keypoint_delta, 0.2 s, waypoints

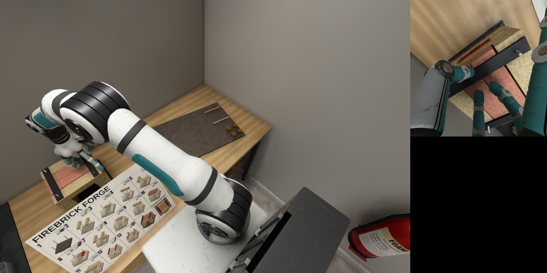R -539 710 419, 1 100 0, -71 1 -70, 34, tips 0 -25 146, 113 -36 129, 15 20 147, -14 20 147, -113 -36 129. Base. Camera 899, 0 79 61, 100 0 0

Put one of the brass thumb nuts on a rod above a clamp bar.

R500500500546500545454501454t500460506i483505512m524534505r476534505l517506512 B500501500
